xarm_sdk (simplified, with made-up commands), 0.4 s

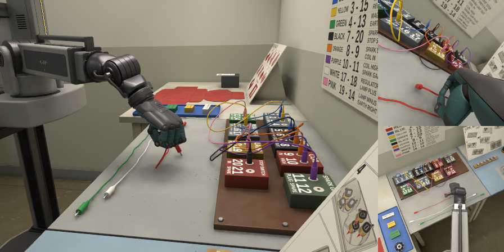R 608 -241 37, 0 0 -100, 97 -22 0, 0, tips 17 40 103, 20 51 102, 7 33 70, -8 29 65, -17 31 57. Base. Camera 797 -886 314, -20 93 -30, 98 20 -2
arm.set_servo_cartesian([608.3, -240.9, 37.4, -179.9, -0.1, 77.1])
arm.set_gripper_position(0)
arm.move_thumb(17.3, 40.1, 103.3)
arm.move_index(20.0, 50.8, 102.2)
arm.move_middle(6.9, 32.8, 70.1)
arm.move_ring(-8.1, 28.6, 64.6)
arm.move_little(-17.1, 30.9, 56.6)
base.move(0.0, 0.0, 0.0)

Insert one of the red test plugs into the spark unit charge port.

arm.set_servo_cartesian([602.6, -267.6, 3.4, -179.9, 0.4, 77.0])
arm.move_thumb(19.5, 51.0, 96.4)
arm.move_index(22.5, 41.0, 94.4)
arm.move_middle(6.9, 32.9, 70.1)
arm.move_ring(-8.3, 28.6, 63.8)
arm.move_little(-16.5, 31.1, 57.4)
base.move(0.1, 0.1, 0.0)
